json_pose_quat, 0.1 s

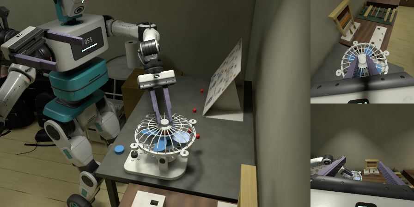R 414 -350 501, 96 22 -15, 20 -97 -14, 128. L 629 -185 222, 43 -44 -79, -71 -70 0, 31. Base. Camera 1002 -828 773, -45 71 -54, 86 50 -6
{"right": {"position": [0.414, -0.350, 0.501], "rotation": [0.118, -0.758, -0.032, -0.641], "gripper": 0.128}, "left": {"position": [0.629, -0.185, 0.222], "rotation": [0.127, 0.872, -0.366, 0.298], "gripper": 0.031}, "base": [0.000, 0.000, 0.000]}

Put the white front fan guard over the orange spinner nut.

{"left": {"position": [0.629, -0.185, 0.220], "rotation": [0.128, 0.873, -0.365, 0.296], "gripper": 0.000}}
